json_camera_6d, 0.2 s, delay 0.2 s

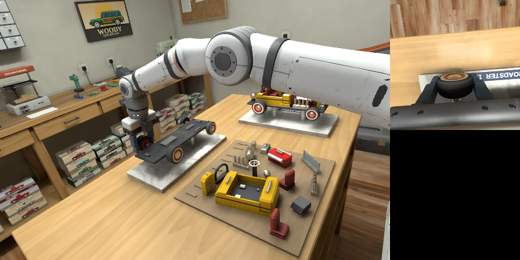R -184 53 820, 2 85 53, 62 -42 66, 59. Camera 451, -15 -89 -43
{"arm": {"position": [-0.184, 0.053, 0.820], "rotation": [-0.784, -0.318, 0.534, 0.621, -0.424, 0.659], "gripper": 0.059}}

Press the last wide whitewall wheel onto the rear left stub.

{"arm": {"position": [-0.171, 0.056, 0.809], "rotation": [-0.784, -0.318, 0.533, 0.621, -0.424, 0.659], "gripper": 0.049}}
